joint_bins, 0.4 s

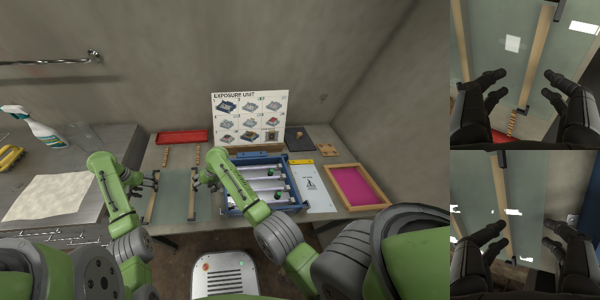R joints -28 -23 87 32 49 -106 153, 442 70 72, 0 29 -96, 0 -96 -29, 62, tips 18 -39 146, 18 39 147, -18 39 147, -18 -39 147. L joints 29 -18 68 58 73 -149 -43, 441 338 90, 3 -22 -98, -19 96 -22, 62, tips 19 39 146, 18 -39 147, -18 -39 147, -18 39 147. Torso joints 744. Base. Camera 108 -5 766, 63 -5 -78, -8 -100 0

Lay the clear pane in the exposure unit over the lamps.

128 127 129 129 128 128 128 126 128 128 128 128 128 128 128 128 128 128 128 128 158 175 94 99 138 124 71 125 128 128 128 128 128 128 128 128 128 128 128 128 128 128 128 128
